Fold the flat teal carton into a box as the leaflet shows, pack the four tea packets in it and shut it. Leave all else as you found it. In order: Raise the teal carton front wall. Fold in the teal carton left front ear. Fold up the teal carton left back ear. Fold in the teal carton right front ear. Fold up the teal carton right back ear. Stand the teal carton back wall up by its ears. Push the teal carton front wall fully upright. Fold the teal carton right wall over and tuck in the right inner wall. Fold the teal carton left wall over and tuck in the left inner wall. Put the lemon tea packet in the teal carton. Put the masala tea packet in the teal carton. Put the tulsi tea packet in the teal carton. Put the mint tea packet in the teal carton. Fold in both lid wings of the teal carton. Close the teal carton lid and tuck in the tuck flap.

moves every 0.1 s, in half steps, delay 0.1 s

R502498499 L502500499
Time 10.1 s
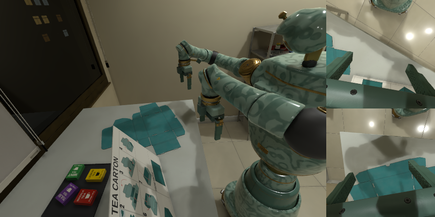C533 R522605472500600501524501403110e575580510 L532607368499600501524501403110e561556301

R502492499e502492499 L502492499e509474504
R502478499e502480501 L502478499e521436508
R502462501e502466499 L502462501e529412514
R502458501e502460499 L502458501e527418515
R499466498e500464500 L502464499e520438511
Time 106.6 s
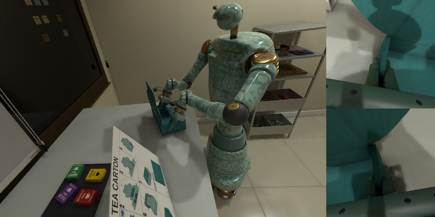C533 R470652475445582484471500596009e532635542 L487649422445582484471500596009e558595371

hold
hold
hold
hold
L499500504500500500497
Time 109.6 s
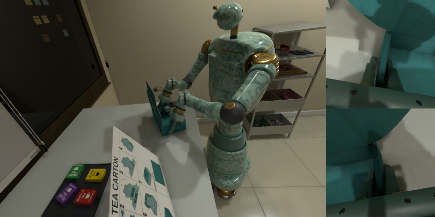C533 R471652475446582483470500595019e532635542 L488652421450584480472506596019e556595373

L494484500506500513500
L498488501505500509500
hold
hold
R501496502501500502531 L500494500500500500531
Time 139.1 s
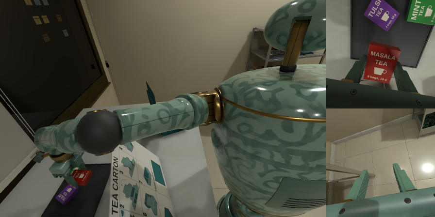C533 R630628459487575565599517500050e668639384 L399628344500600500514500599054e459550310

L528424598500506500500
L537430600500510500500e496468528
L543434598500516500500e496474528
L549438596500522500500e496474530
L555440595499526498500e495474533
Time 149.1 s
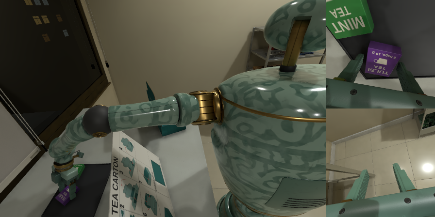C533 R630628459487575564599517500050e668638384 L375654340482593467587500451068e443564340

L500500500500500500497
hold
L502498499500500500497
L502498499
L500498500500500500497
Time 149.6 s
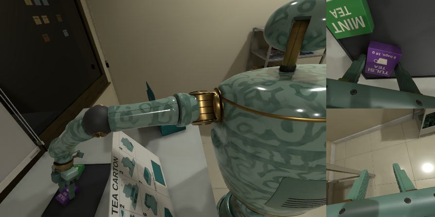C533 R630628459487575564599517500050e668638384 L375654340482593467587500452060e444564340

L500500500
L500500500500500500497
hold
L500500500500500500497
hold
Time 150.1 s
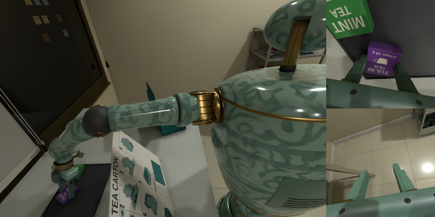C533 R630628459487575564599517500050e668638384 L375654340482593467587500452054e443564340

L502492501
L507452508
L509408518
L518386534
L528390552
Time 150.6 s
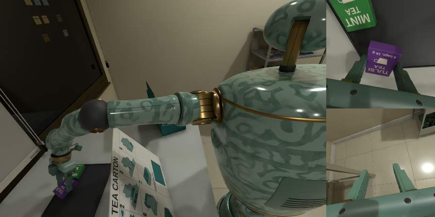C533 R630628459487575565599517500050e668638384 L377642342482593467587500451054e445557337

L537404569e521440494
L548416578
L557426581500498500500
L565432581500494500500
L571436581499490498500
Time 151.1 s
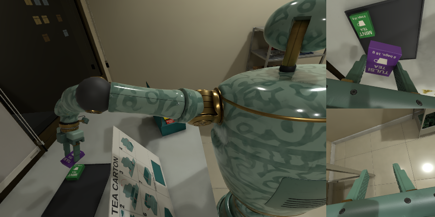C533 R630628459487575564599517500050e668639384 L388619361481593467588501452054e450541336

L575440580499486498500
L579444579502484499500
L584446575502482499500e512472521
L588446572500478500500e511474524
L590448574499476498500
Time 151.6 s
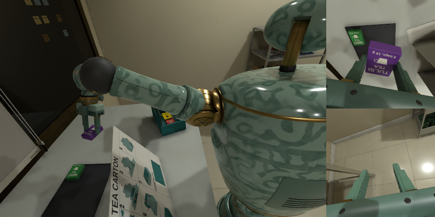C533 R630628459487575564599517500050e668639384 L409604381486593465593501464054e455531342

L593450571499476498500
L595452568502476499500
L599452567502474499500
L600454565502474499500
L602456564499474498500
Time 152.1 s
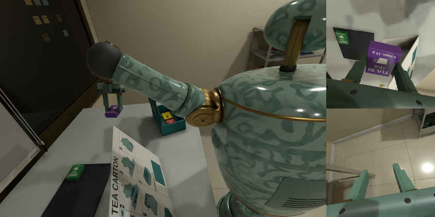C533 R630628459487575564599517500050e668638383 L433591399493593463599501485054e458524351

L603458562499474498500
L605460561499474498500e513488544
L607462561502474499500
L608466558502474499500
L610472558502476499500
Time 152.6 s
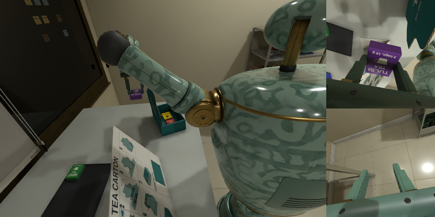C533 R630628459487575564599517500050e668638383 L460581414501593462600502507054e462520362

L612482557501478498500e510506557
L613496559501480498500e506516563
L604524557499482498500e505520567
L591552555499484498500
L568582547501488498500
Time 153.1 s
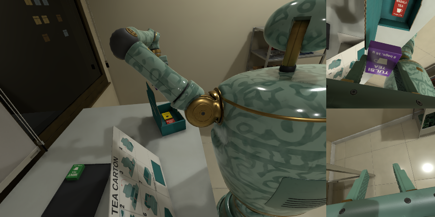C533 R630628459487575564599517500050e668639384 L488581429507592462597503524054e466520378

L542604538
L521618529501496498500
L507622525
L500624521
L492624517
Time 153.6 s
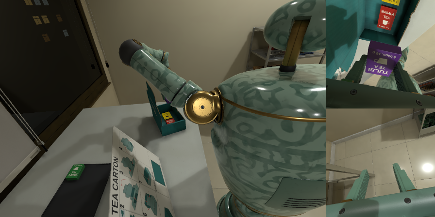C533 R630628459487575564599517500050e668638384 L496609438509592462596502528054e467531394

L489624514e490564538
L490614509e491564532
L492574502e495540518
L496528501
hold
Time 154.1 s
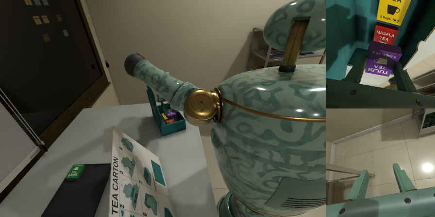C533 R630628460487575564599517500050e668639384 L494634440509592463596502529054e466545404

hold
L499522498501500504500
L498546499499500504500
L499556498499500504500
L500552500
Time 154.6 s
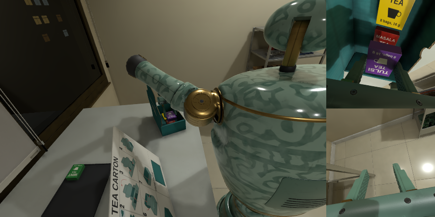C533 R630628459487575564599517500050e668639384 L494641440507592463596504529054e467547406

L500542500
L500532500
L500518500
hold
hold
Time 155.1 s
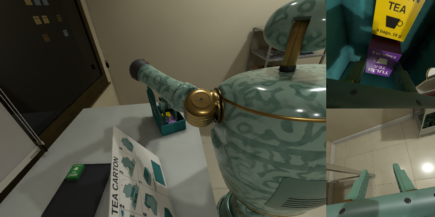C533 R630628459487575564599517500050e668639384 L494649440507593463596504529054e468552410

L499500498500500500530
hold
hold
hold
L500490500
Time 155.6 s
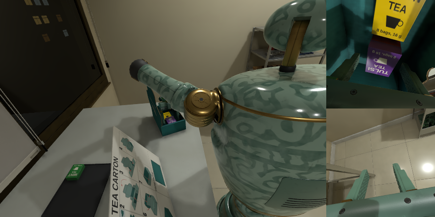C533 R630628459487575564599517500050e668639384 L494649440507593463596504529084e468552410

L500446500
L502398499
L506372498e492436459
L510368497
L508370498
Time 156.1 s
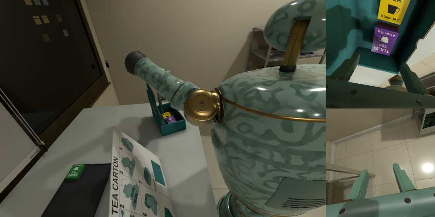C533 R630628459487575564599517500050e668639384 L494629440507593464596504529084e467543404

L507368496
L502368491
L495368489e505454459
L482370489501496502500e498464457
L468376484501492504500e503462453
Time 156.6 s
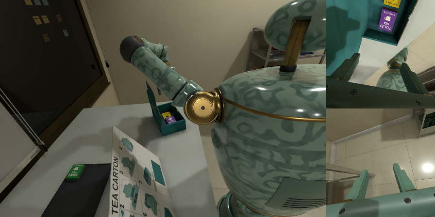C533 R630628459487575564599517500050e668639384 L494595439507593464596504529084e468528393

L441392477505486509500
L418414470510480512500
L395448462513474515500
L381480455511470518500
L378506454512468519500
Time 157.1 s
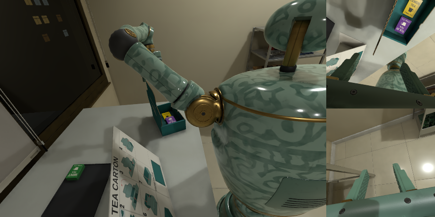C533 R630628459487575564599517500050e668639384 L475574432504596473589509545084e466521377

L380522452514466521500
L383534449517464522500
L384542446517462522500
L388548445517462524500
L390550442517462524500
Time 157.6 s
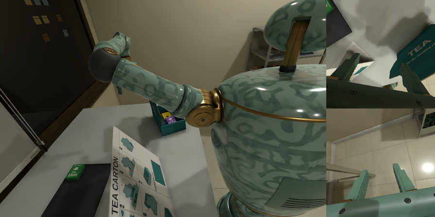C533 R630628459487575564599517500050e668639384 L444582420494599487567514573084e455529357

L393552439517462524500
L397556438517462524500
L398560436517462524500
L399560433517464522500
L403560432516466520500
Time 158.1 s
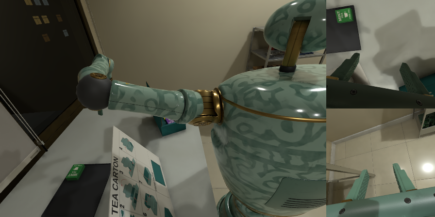C533 R630628459487575564599517500050e668639384 L417597405476597498536511593084e451540338

L407562431514468521500
L410566426514470519500
L414568425513474515500
L418570424510480512500
L421574423505486509500e497540476
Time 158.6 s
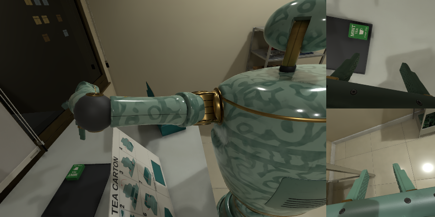C533 R630628459487575564599517500050e668639384 L393614387463593502510501599084e451547326

L428578423502492506500
L435584425
L444596435
L454598449
L473566470
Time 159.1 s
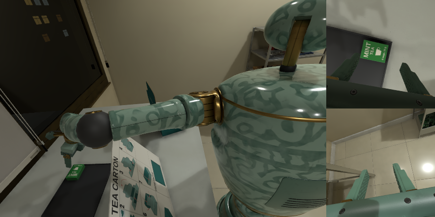C533 R630628459487575564599517500050e668638383 L376636370460592502505500600084e449558323

hold
hold
hold
L499500498
hold
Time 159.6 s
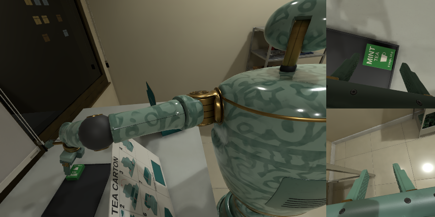C533 R630628459487575564599517500050e668638383 L374642367460591502505500600084e448562325

L496512499500500500505
L491530496
L487548498e492532515
L485554498
L490542501
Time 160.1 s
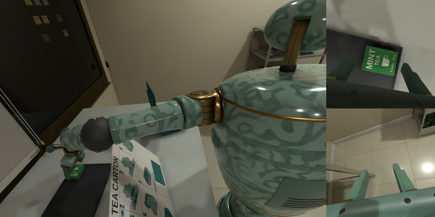C533 R630628459487575564599517500050e668638383 L371649367460592502505500600089e447566327

L496520499
hold
hold
hold
L500500500500500500497
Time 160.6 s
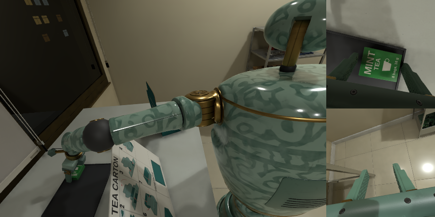C533 R630628459487575564599517500050e668639384 L370653367460592502505500600089e446569330

hold
L502498499500500500497
hold
L499498498500500500497
hold
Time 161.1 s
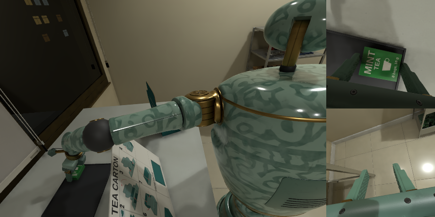C533 R630628459487575564599517500050e668639384 L371653367460592502505500600080e446569330

L500500500500500500497
hold
L502500499500500500497
hold
L500498500500500500497
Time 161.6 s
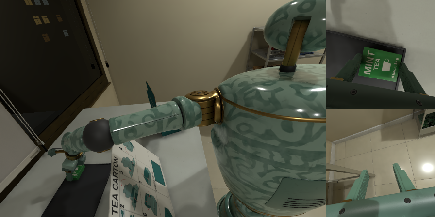C533 R630628459487575564599517500050e668639384 L371653367460592502505500600075e446569330

hold
L506472500
L517424501
L529390508
L543382525e523446464
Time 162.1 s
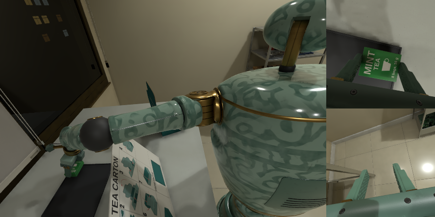C533 R630628459487575564599517500050e668639384 L373644367460591502505500600074e447565327

L555392545e522450475
L562406557
L571416565500502500500
L580422568500508500500
L587428571500514500500
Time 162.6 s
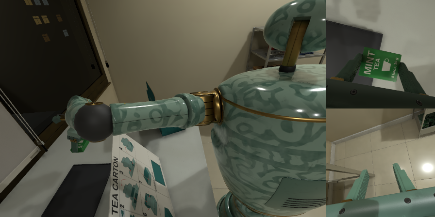C533 R630628459487575564599517500050e668639384 L388618380459591502506500600074e452551321

L588434568499520498500
L593438569499528498500e509476502
L595438568500532500500e507482502
L599440567500534500500
L601444567498536499500
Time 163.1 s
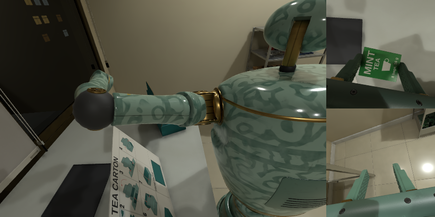C533 R630628459487575564599517500050e668639384 L412601397459591511528501596074e455543322

L604446566498538499500
L604448566498542501500
L606450563500544500500
L608452562500542500500e486496537
L610454564498542499500
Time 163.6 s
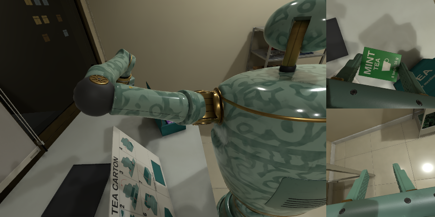C533 R630628459487575564599517500050e668639384 L439587413464591522560504580074e455538327

L610458564498542499500
L613464565498542501500
L615468567500542500500
L614478569499538498500
L612492572499536498500
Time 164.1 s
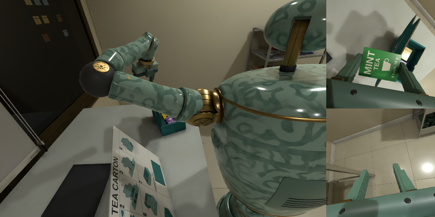C533 R630628459487575564599517500050e668638384 L468577429473591532584506554074e452534344

L603516576499534498500
L590544580499530498500
L566572577499524498500
L541594569501516498500
L517610560501510498500
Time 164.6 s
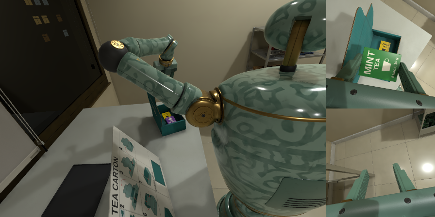C533 R630628459487575564599517500050e668638384 L490587449480591536595508531074e458527369

L500618550
L489622543
L485622535
L483624526
L478626519
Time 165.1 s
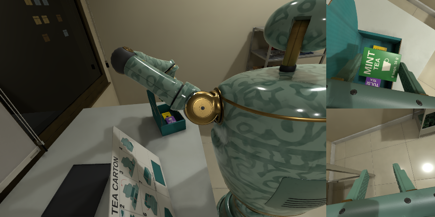C533 R630628459487575564599517500050e668638384 L490618461482591536596507529074e460535388

L482600511
L491550505
L498512501
hold
hold
